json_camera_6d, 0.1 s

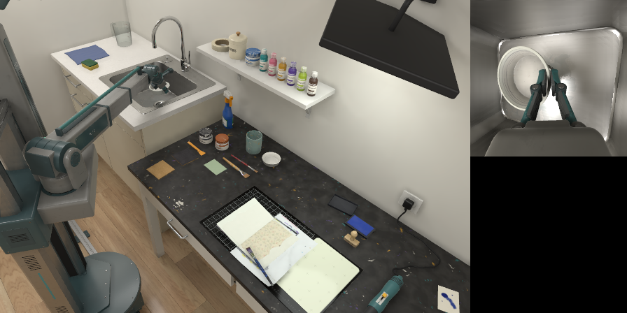R -422 -402 2152, 14 27 95, 68 68 -30, 7. Base. Camera 1222, 2 -76 -66
{"arm": {"position": [-0.422, -0.402, 2.152], "rotation": [0.724, -0.684, 0.088, 0.675, 0.676, -0.296], "gripper": 0.007}, "base": [0.000, 0.000, 0.000]}

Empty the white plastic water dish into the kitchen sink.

{"arm": {"position": [-0.407, -0.379, 2.196], "rotation": [0.751, -0.654, 0.090, 0.651, 0.713, -0.259], "gripper": 0.000}, "base": [0.000, 0.000, 0.000]}
